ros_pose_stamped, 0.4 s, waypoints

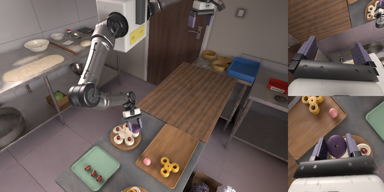R 265 -387 952, 52 -47 -72, -67 -74 0, 50. L 449 -8 1462, 0 -2 -100, -68 -74 2, 94. Base. Camera 563 -977 1740, -30 71 -64, 91 41 3
right_pose: {position: {x: 0.2648, y: -0.3869, z: 0.9519}, orientation: {x: 0.864, y: -0.334, z: 0.351, w: 0.135}}
right_gripper: {position: 0.0496}
left_pose: {position: {x: 0.4486, y: -0.0077, z: 1.4621}, orientation: {x: 0.932, y: -0.363, z: 0.005, w: 0.011}}
left_gripper: {position: 0.0940}
base: {forward: 0.0000, left: 0.0000, turn_left: 0.000}

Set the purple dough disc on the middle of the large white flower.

right_pose: {position: {x: 0.1968, y: -0.3799, z: 0.9519}, orientation: {x: 0.877, y: -0.298, z: 0.357, w: 0.120}}
right_gripper: {position: 0.0475}
left_pose: {position: {x: 0.4485, y: -0.0078, z: 1.4621}, orientation: {x: 0.932, y: -0.363, z: 0.005, w: 0.010}}
base: {forward: -0.0002, left: 0.0000, turn_left: 0.000}
